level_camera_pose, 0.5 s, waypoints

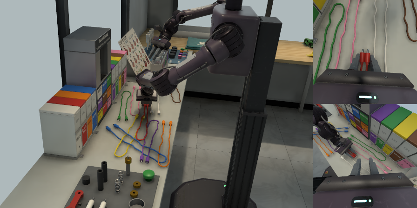R 6 596 1843, -49 75 -45, -67 0 74, 24. L -16 825 1693, -2 82 57, 100 0 2, 30. Base. Camera 1620, 2 44 90, 100 -5 0
R501649711451575455433500574024 L496706673498582557600500502030 B500500500

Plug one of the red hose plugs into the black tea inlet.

L496708675498582557600500502000
